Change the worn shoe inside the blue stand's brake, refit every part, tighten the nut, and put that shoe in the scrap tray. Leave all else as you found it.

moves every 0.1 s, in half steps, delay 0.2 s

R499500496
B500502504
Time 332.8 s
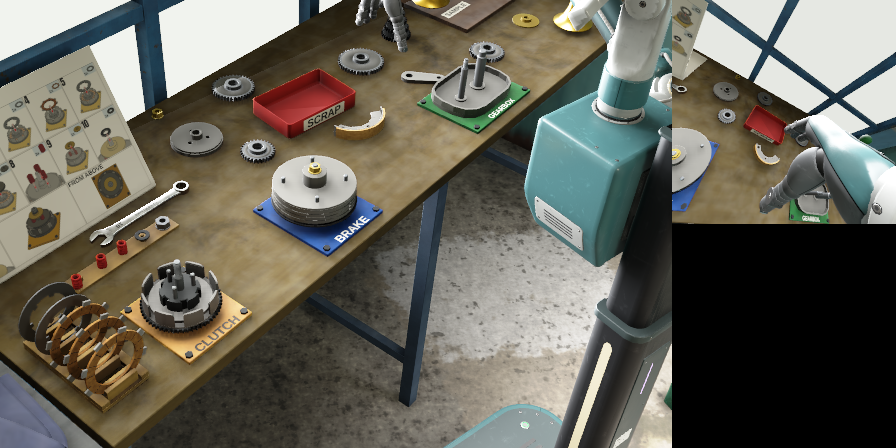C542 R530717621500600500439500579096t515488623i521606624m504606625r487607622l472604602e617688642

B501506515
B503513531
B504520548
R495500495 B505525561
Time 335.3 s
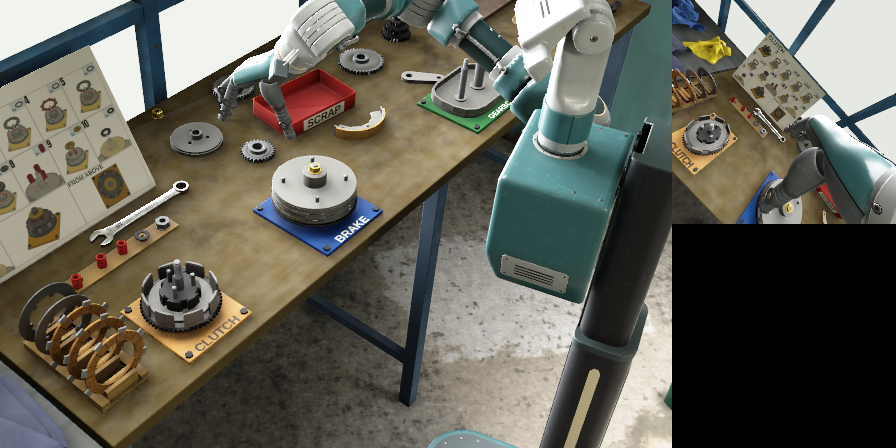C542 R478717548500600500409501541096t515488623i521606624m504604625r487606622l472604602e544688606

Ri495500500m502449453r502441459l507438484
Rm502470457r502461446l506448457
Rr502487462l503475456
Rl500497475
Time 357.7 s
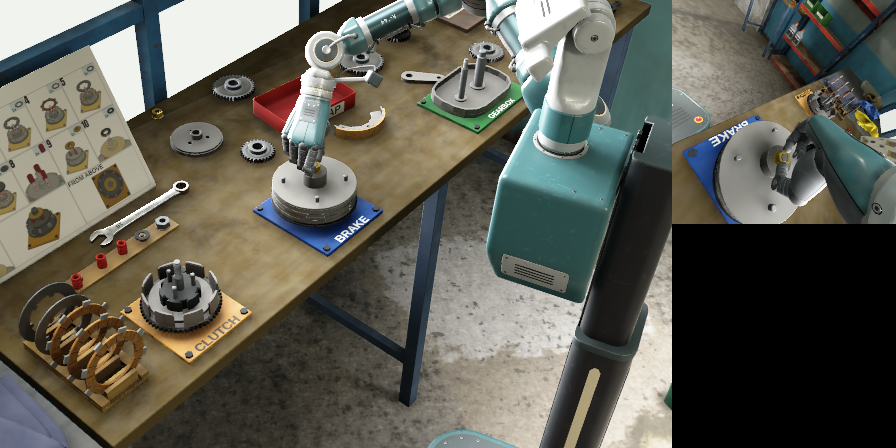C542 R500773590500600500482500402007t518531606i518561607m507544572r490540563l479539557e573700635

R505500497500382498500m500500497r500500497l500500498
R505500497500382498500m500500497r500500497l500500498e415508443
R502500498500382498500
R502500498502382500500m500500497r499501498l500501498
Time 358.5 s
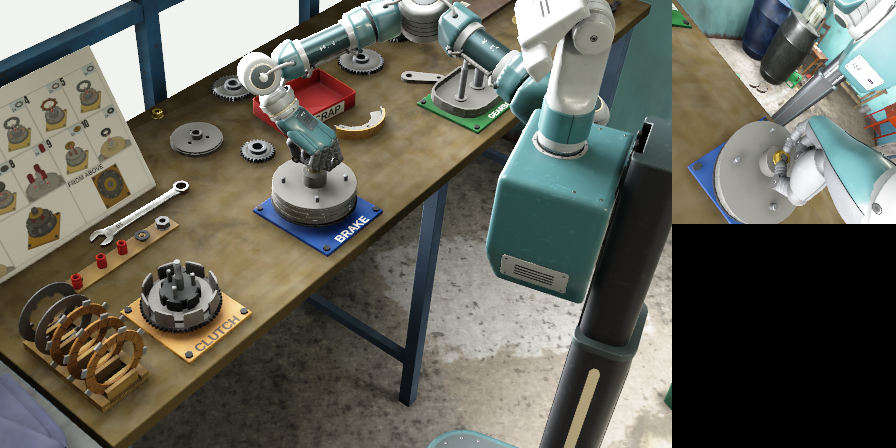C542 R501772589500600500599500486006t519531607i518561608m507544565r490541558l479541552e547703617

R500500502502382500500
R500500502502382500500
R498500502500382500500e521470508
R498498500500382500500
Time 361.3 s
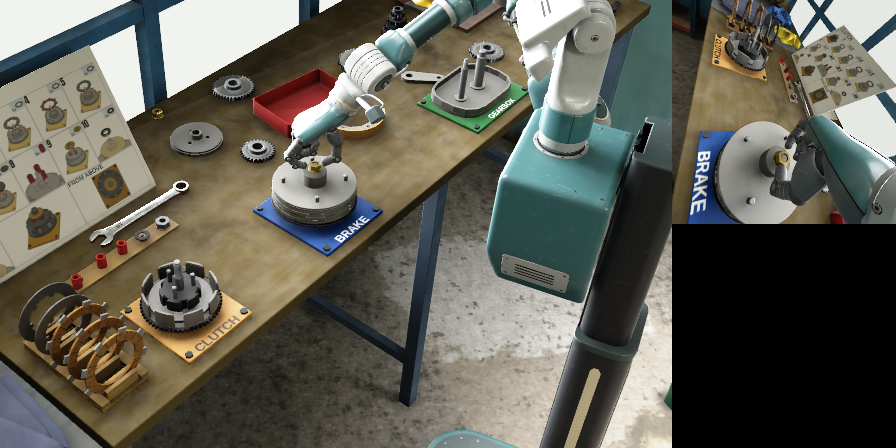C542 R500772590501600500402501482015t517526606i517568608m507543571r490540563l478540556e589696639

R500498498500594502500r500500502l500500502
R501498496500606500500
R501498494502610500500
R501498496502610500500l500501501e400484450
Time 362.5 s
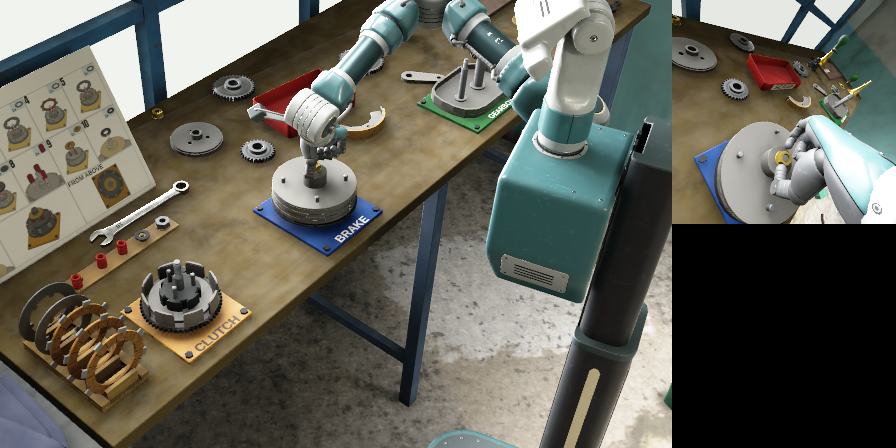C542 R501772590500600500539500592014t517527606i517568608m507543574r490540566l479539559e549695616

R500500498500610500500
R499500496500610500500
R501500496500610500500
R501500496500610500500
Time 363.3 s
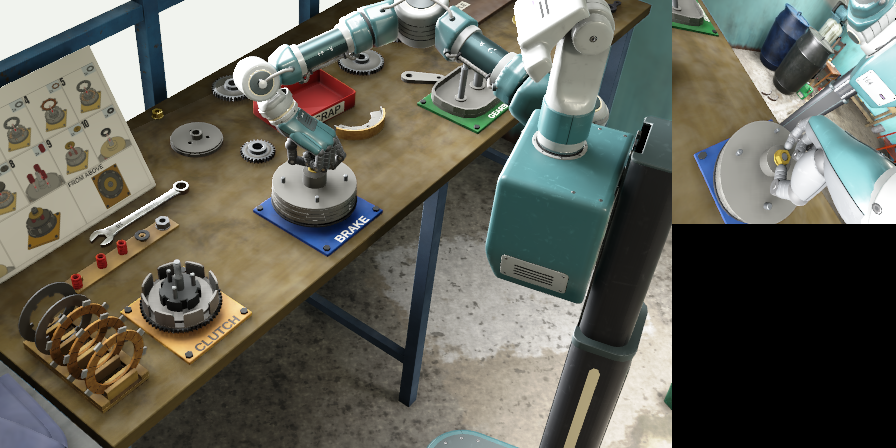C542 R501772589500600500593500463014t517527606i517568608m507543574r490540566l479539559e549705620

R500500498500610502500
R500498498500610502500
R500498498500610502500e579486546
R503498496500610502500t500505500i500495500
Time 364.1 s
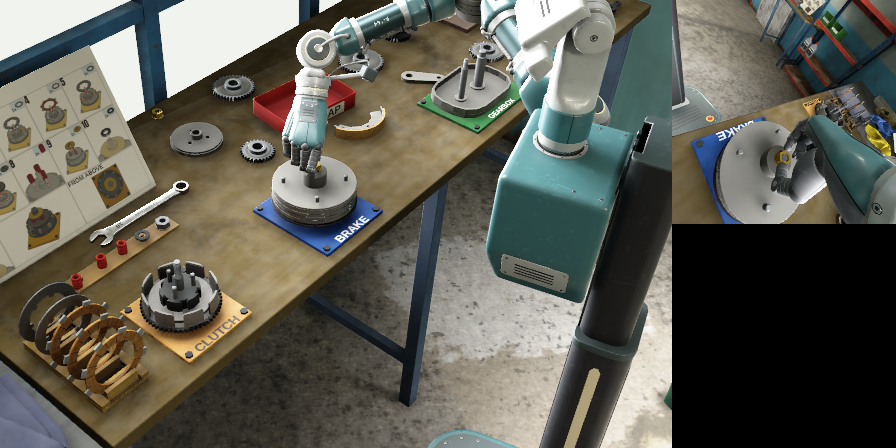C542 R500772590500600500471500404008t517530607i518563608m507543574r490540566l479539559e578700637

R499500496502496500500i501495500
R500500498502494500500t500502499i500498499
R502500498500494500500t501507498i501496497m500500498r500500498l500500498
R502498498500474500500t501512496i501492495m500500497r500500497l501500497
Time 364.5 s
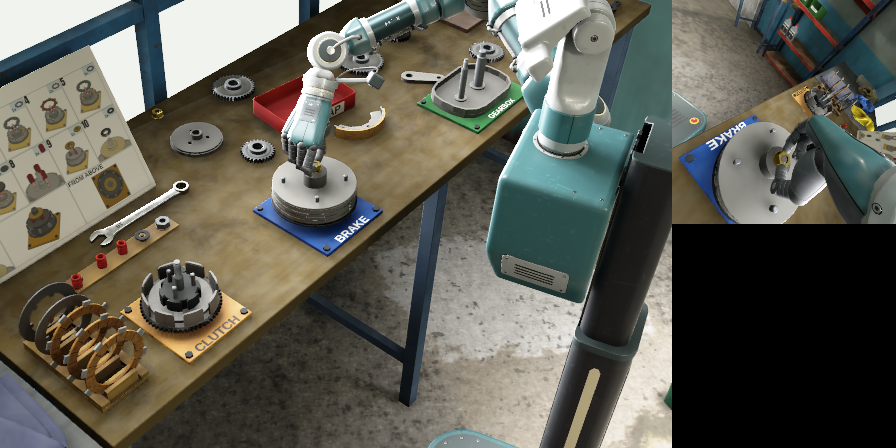C542 R500772589500600500467500405009t517527606i518559608m507543574r490540566l479539559e578700637

R502498498500434500500i502490494m500500497
R503500496500400500500t501511495i503487493m500500497r500500497l501501497
R503500496500386500500m500500497r500500497
R503500496500384500500m500500497r500500497l500500498e410512450
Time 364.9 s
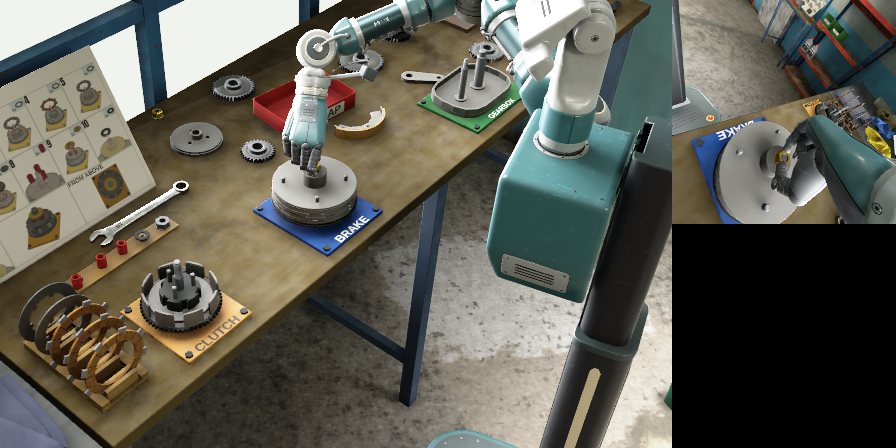C542 R500772589500600500506500400006t518531607i519560608m507543571r490540563l479539556e570703634

R505500497500384498500m500500497r500500497l500500498
R504500499502384498500
R504500499502384500500i499487493m500500497r500501497l500501498
R504500501500386500500
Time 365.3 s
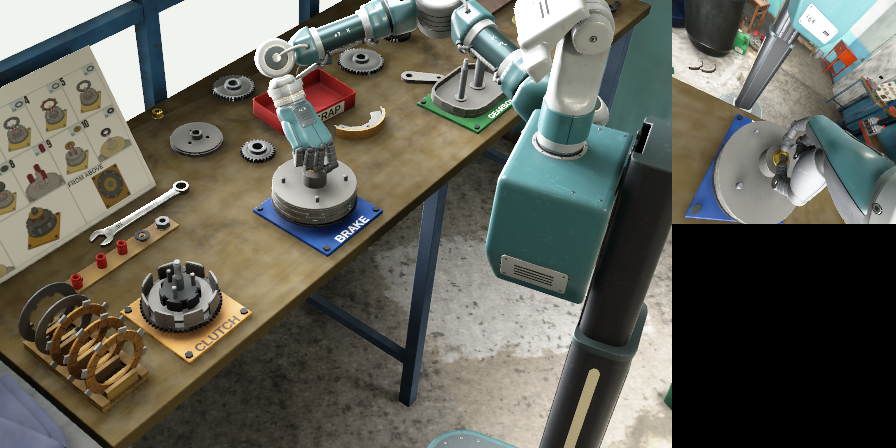C542 R500772589500600500576500435005t518531607i522560608m507543567r491540560l479540554e554705624

R502500500500386498500m500500497l500501498e456482453
R500500500500384498500m500501498r499501498e468462455
R500500500500384500500
R500498500500384500500
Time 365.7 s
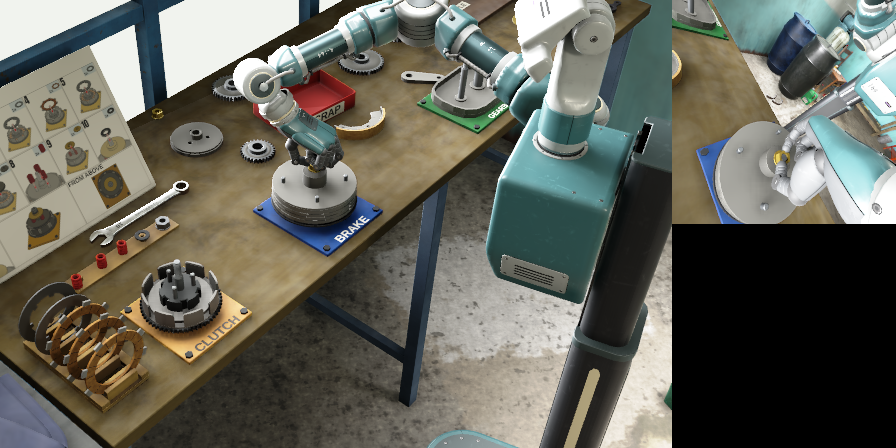C542 R501772589500600500600500510006t518532607i519561609m507544564r490541557l479541552e546701615

R500498500500384500500m500501499r500502499l500501500e507472495
R500498502500384500500
R498498502500386500500
R498498502500386502500e538470524
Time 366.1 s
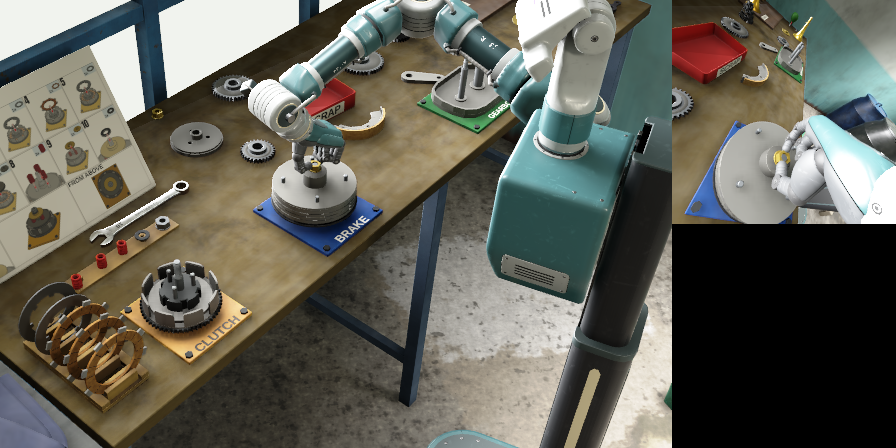C542 R501772590501600500562500579006t518531607i519561609m507545563r490543556l478542551e547696614

R498498500500384502500
R498498500500384500500e561490551
R496498499498384500500
R496496499498404500500
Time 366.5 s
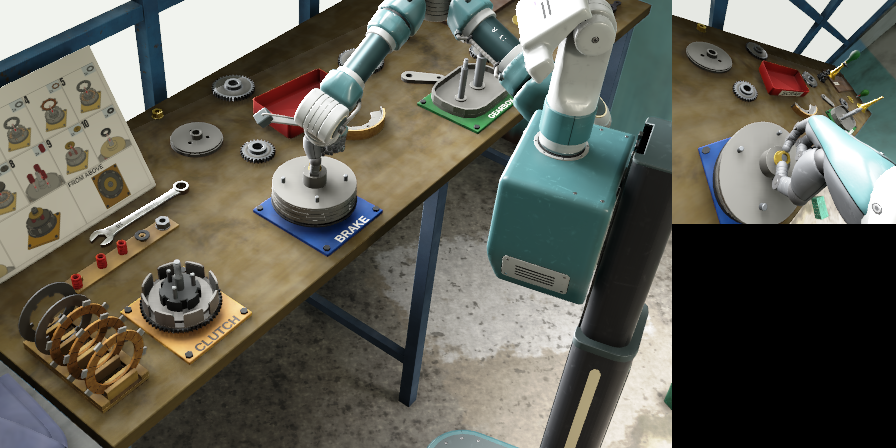C542 R501772590500600501487499599007t517531607i519560609m507545563r490543556l478542551e556691620

R498494498500446502500
R499492496
hold
hold
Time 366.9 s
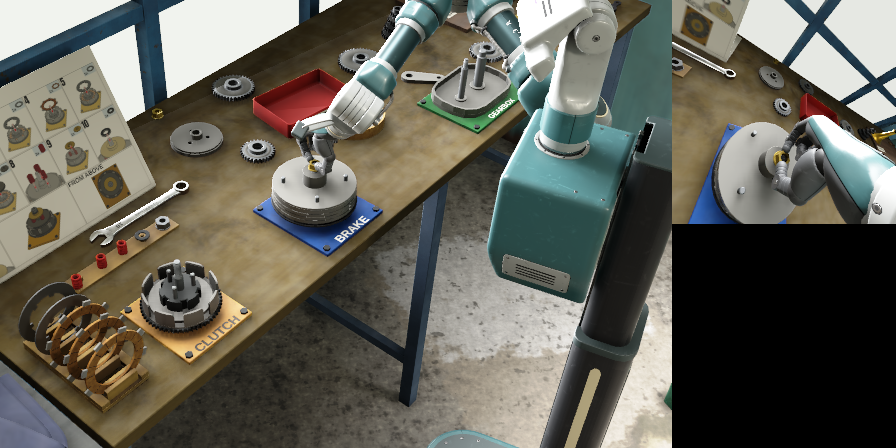C542 R501771591500600501446499584007t518531607i519560609m507545563r490543556l478542551e564691627

hold
R500478498
R502458500
R513442515498498500500
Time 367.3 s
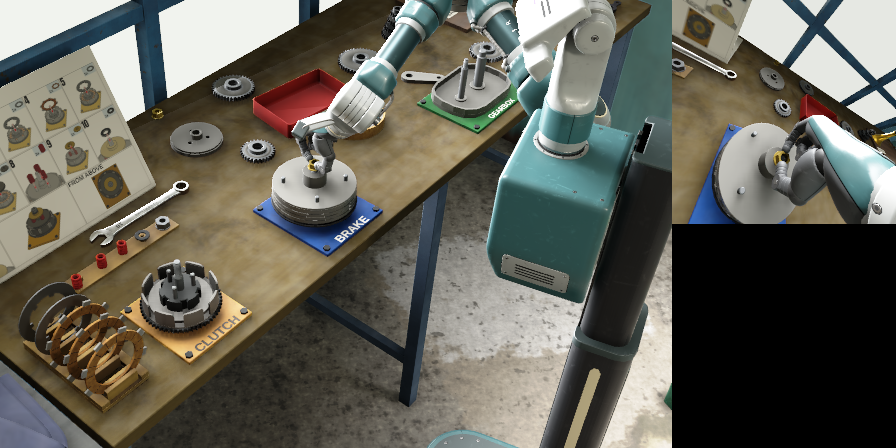C542 R501770591500600501446500584007t518531607i519560609m507545563r490543556l478542551e565691627

R532450533498494500500
R554492559500488500500e594510549
R571542577500486500500e605540555
R574576582500484500500e614578561
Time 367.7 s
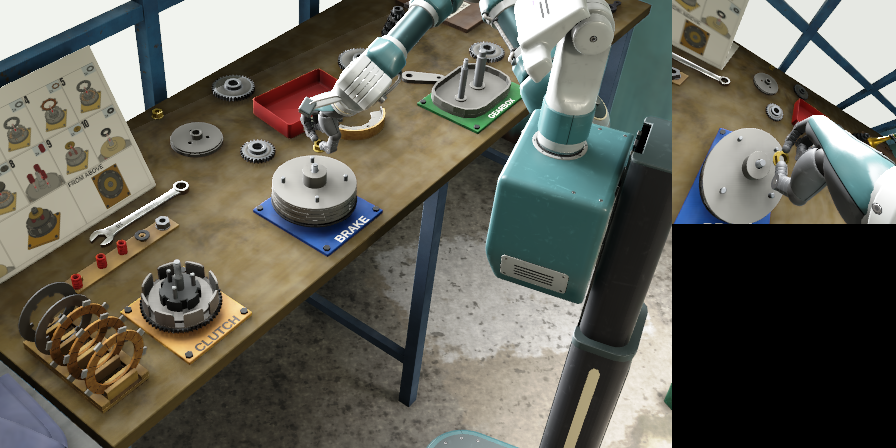C542 R506762597500600500442500582007t518531607i519560609m507545563r490543556l478542551e577689633

R567590574500484500500e614606555
R554602559500488500500e590604538
R539608540500492500500e561584522
R521596518e521566508
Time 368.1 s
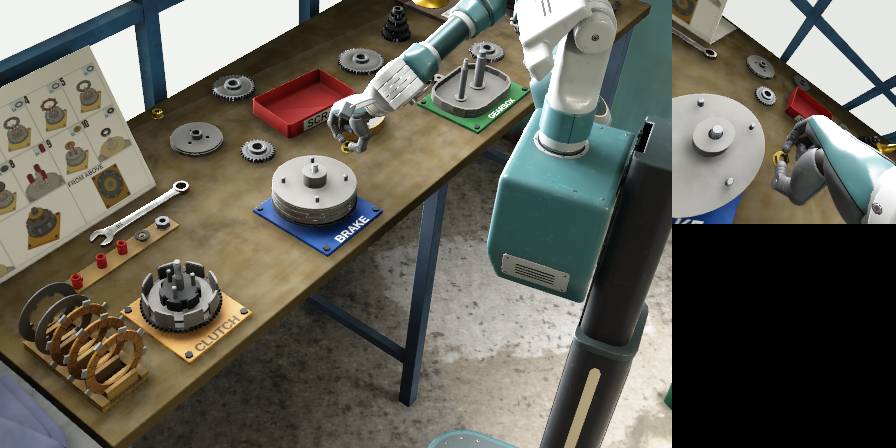C542 R519780613500600500434500575007t518531607i519560609m507545563r490543556l478542551e599706643

R507580503e497548504
R500554498
R500532498
R500512498
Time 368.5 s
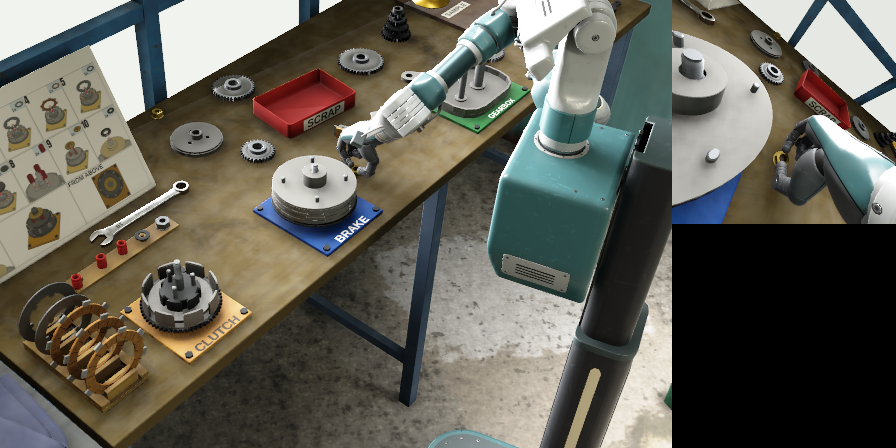C542 R522796616500600500433500574007t518531607i519560609m507545563r490543556l478542551e600716644

hold
R503504496
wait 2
R503500496t500505498i501493496
R503498496t500499500i500499500
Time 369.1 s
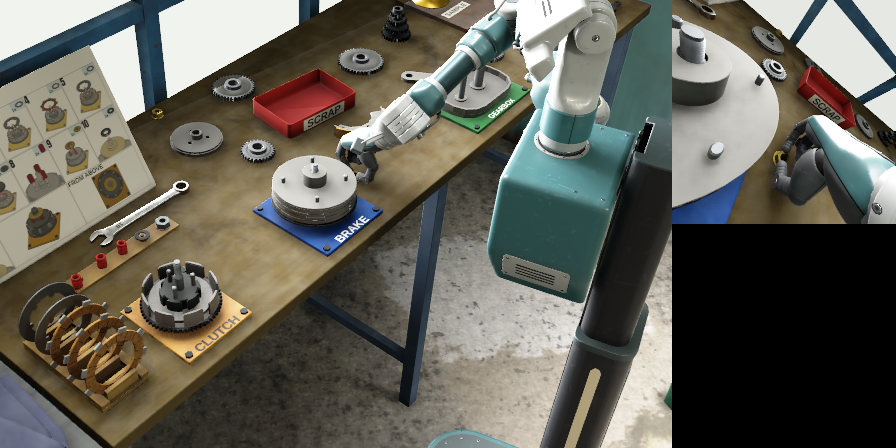C542 R522798616500600500433500574007t518531607i519560609m507545563r490543556l478542551e600717644

Ri500501500
Rt500498500i500502500
R500498498t500497500i500503500
Rt500497500i500503500
Rt499496500i499506499m500499505r500498504l501498503
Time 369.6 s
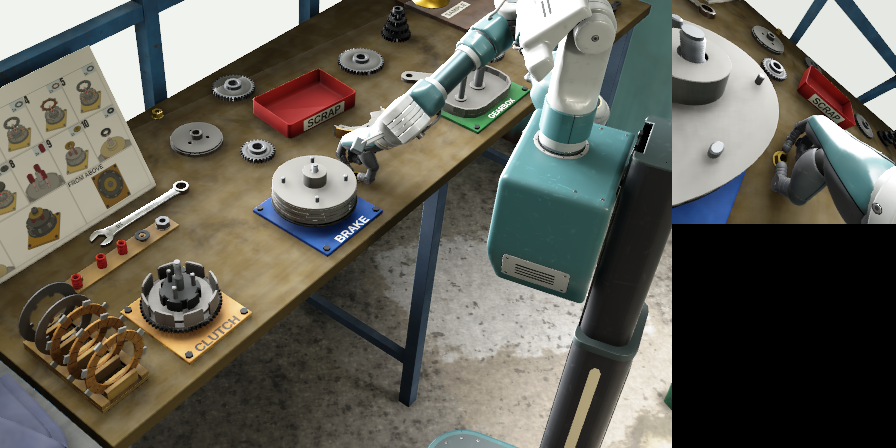C542 R522798616500600500433500574010t518529607i519562609m507545563r490543556l478542551e600717644

Rt499498500m500499506r500499504l500499503
Rm500500506r500498507l500499504
Rm500500506l500499502
Ri499500500m500500505r500500504l501498504
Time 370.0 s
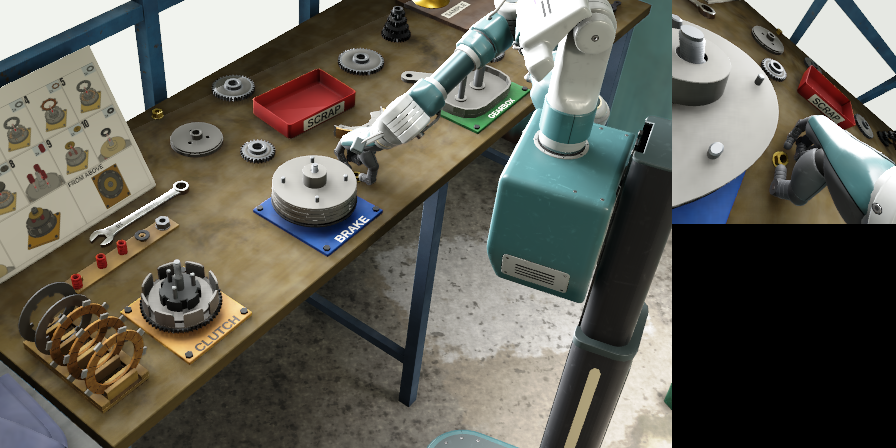C542 R522797616500600500433500574015t517526607i518568608m507544568r490541560l478541554e600717644

R498500498m500499504r500500502
Rr500500502
Rl500500502
Rr500500501
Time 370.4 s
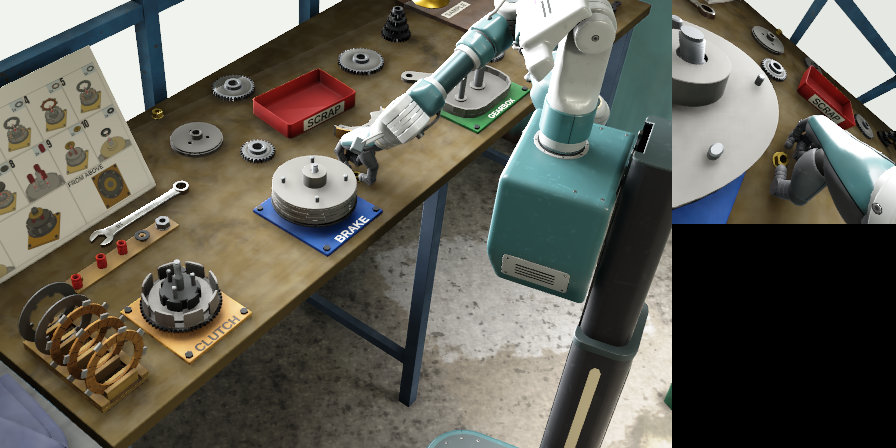C542 R521798616500600500433500574015t517526607i517568608m507543574r490541565l479539558e599717644

Rr500500501
hold
R500490498
R500476498
R500462498
R500458498
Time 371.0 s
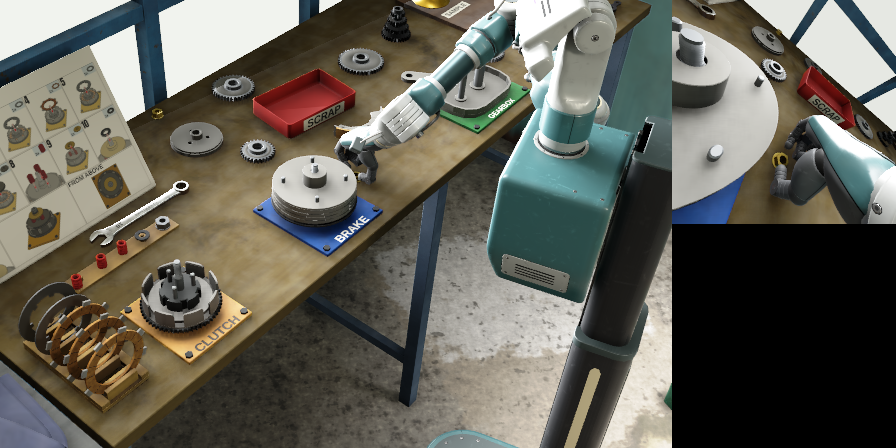C542 R521796616500600500433500574015t517526607i517568608m507543574r490541566l479539559e600716644

R500468498
R501484496
R501496496
hold
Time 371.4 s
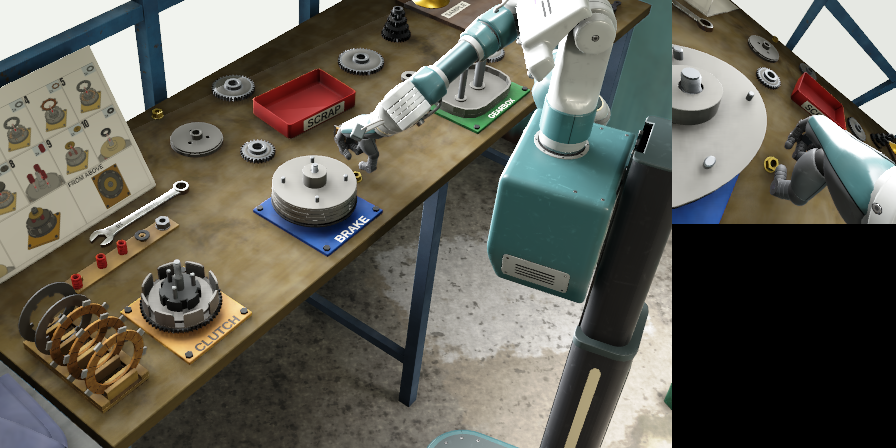C542 R521790616500600500433500574015t517526607i517568608m507543574r490541566l479539559e602714644

R500498498
hold
Rt500498504i500504506m499500505
Rt501488513i500515514m498504522
Rt501474517i502528516m498527543
Rt499468512i503529509m500552544
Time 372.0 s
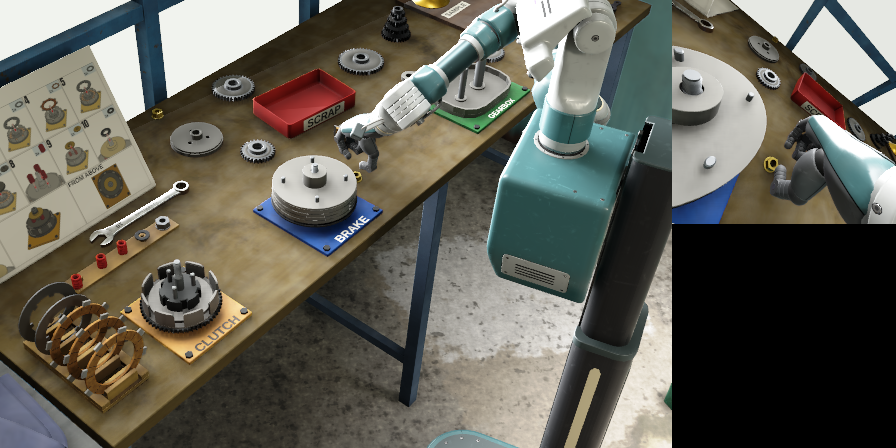C542 R521790616500600500433500574021t518523612i517574616m505543581r490541566l479539559e602714644

Rt499474504i503520502m501553528
Rt497486499i504509499m501539508
Ri504504499m501518500
Ri503501500
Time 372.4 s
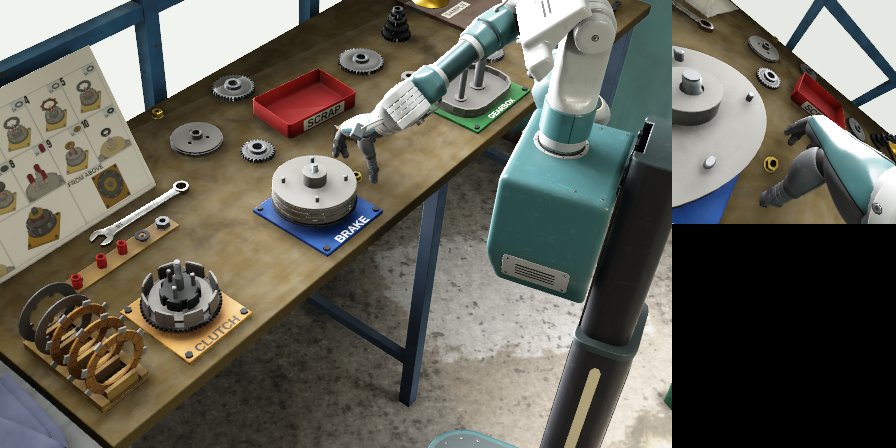C542 R521790616500600500433500574096t517490624i521605624m506598626r490541566l479539559e602714644

hold
R500496498m500501500
R500480498
R499458496
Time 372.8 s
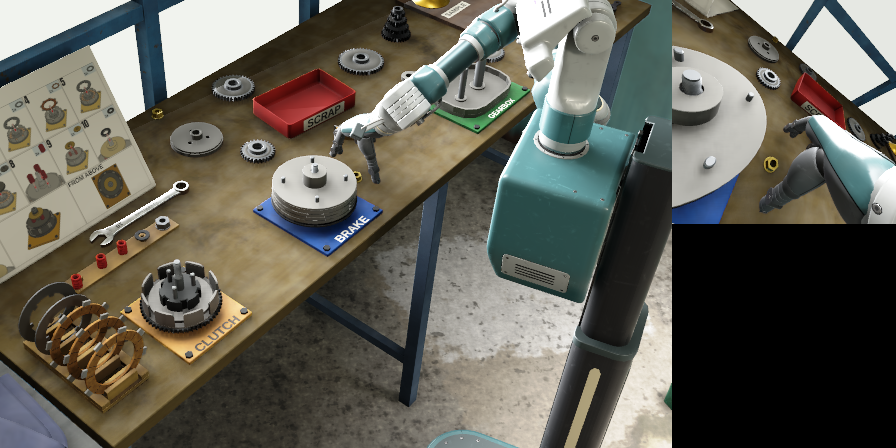C542 R521789616500600500433500574096t515488623i523606624m506606625r490541566l479539559e602714644

R492432486500504500500
R481414472500508500500t500502501i500497501m500497500e475458493
R461408450500516500500t500508501i500492501m500491500
R443412428502522500500t500512501i500489501m500487500
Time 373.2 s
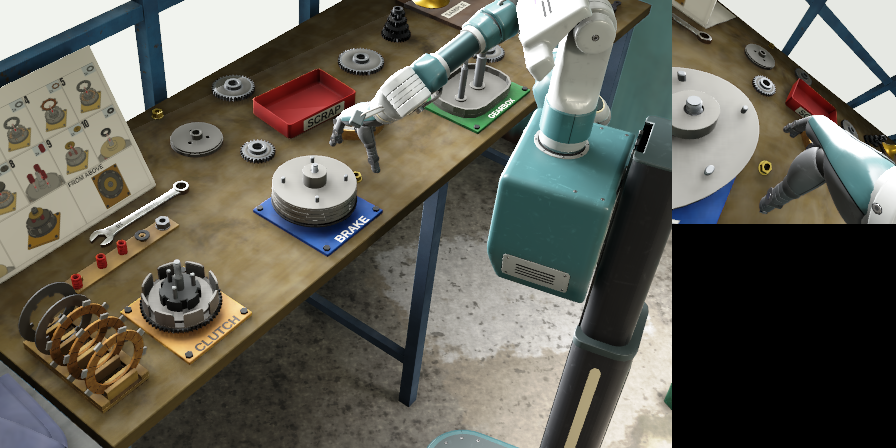C542 R520778614500600499435500576096t515488623i523605625m506606625r490541566l479539559e601710644

R431422413500528498500t500513501i500488500m500487500
R430436411500528498500i500489499m500488500
R438476419500526500500i500491500m500495500e383468443
R450520433500520500500t500503498m500495500
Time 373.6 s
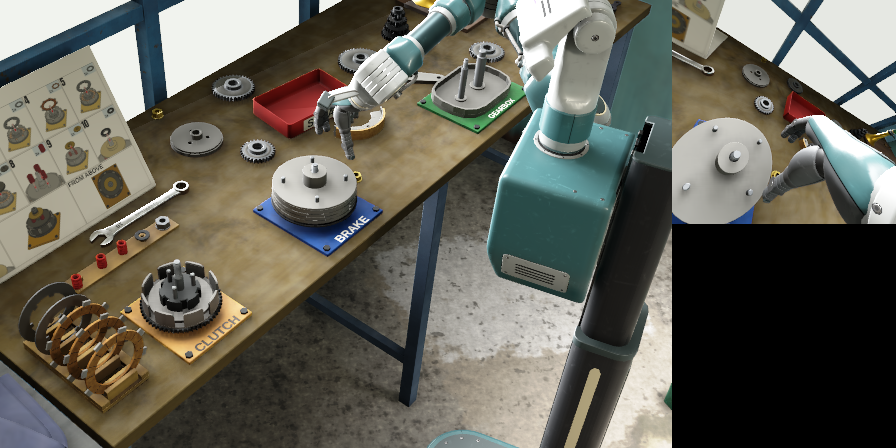C542 R507762598500600500449500586072t515503626i523590625m506590625r490541566l479539559e576698636

R471558460500512500500t500498499i500498500m500499500
R491572484t500504500i500495500m500495500r500500499l500500499
R502564498t500502500i500499500m500498500r500499500l501500500
R504544499t500505500
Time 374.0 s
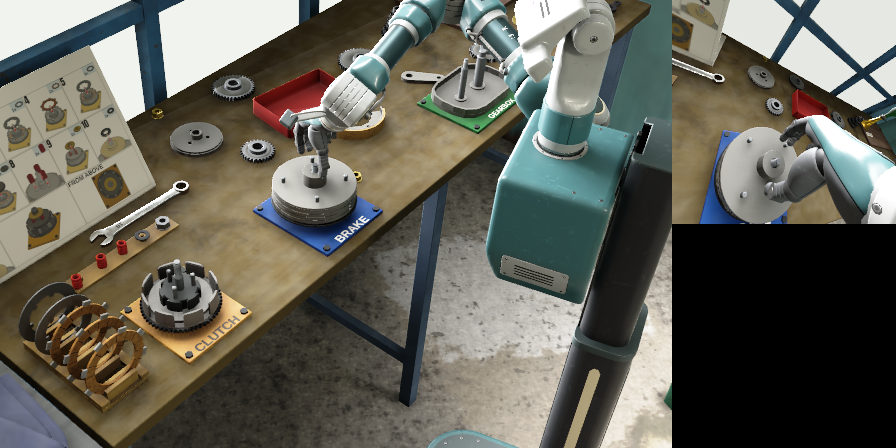C542 R500770589501600500458500591066t515504624i523584625m506586625r490541566l479539559e561700628

R501522496t500506500i500499500m500497500
Rt500514499i500494499m500493499r500500497l500500498
Rt500502500i501500500m500499500r500501500l499500500
Rt500497500i500503500m500503500l500500501
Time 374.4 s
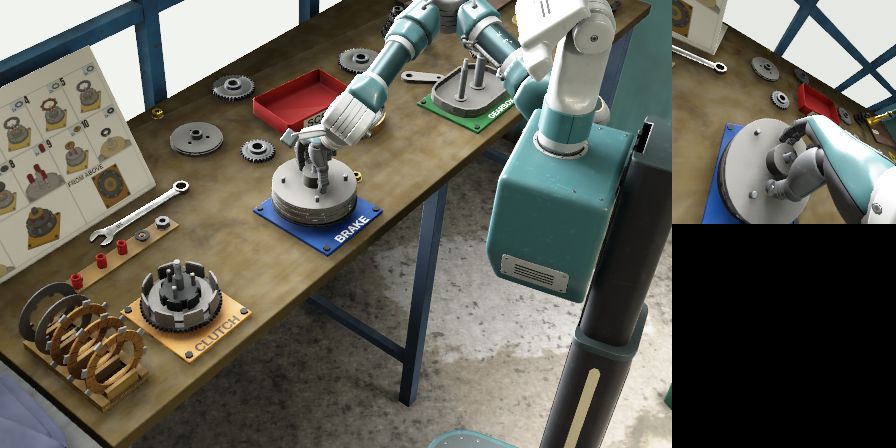C542 R500776589500600500458500591054t515512624i523581625m506581625r490540565l479539559e560703628

hold
Ri500502500r500500501
R502498498
R506498499
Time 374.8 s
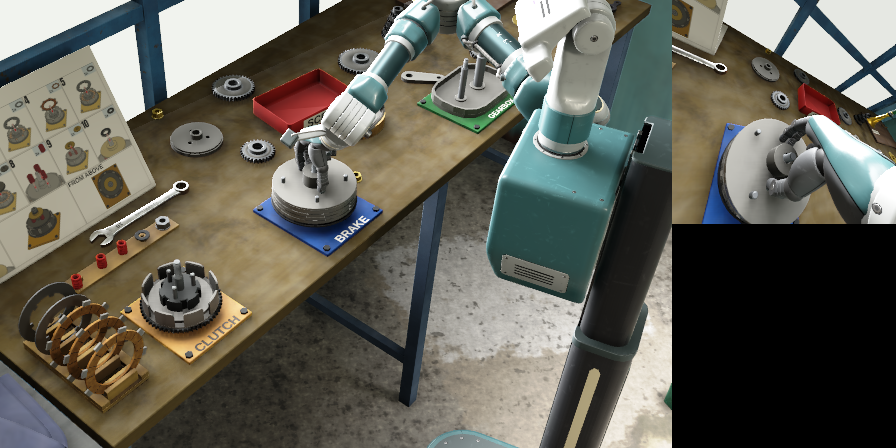C542 R500776590500600500457500590059t515510624i523584625m506584625r490541566l479539560e560703629

R508498500t500506500i500495500m500495500
R506498499
Ri500495500
Rt500504500i500495500m500495500
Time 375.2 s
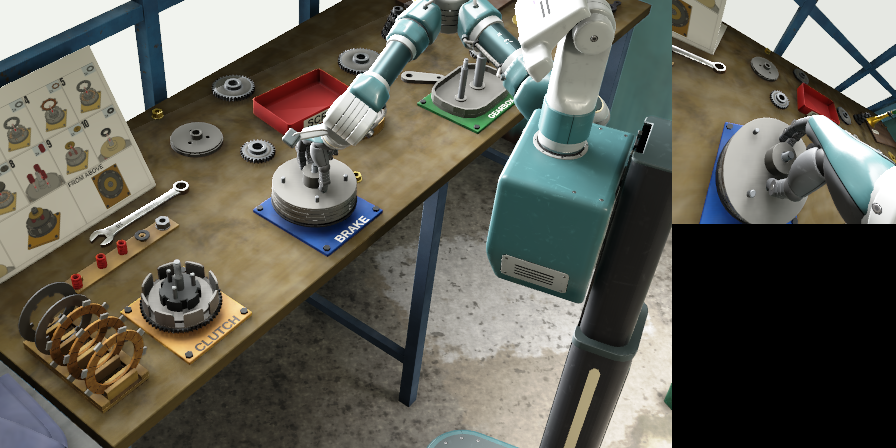C542 R501776590500600500457500590052t515513624i524580625m506580625r490540566l479539560e561703629

Rt500504500i500495500
Ri500495500m500496500
Rt500504500i500495500m500496500
Rt500504500i500501500m500496500
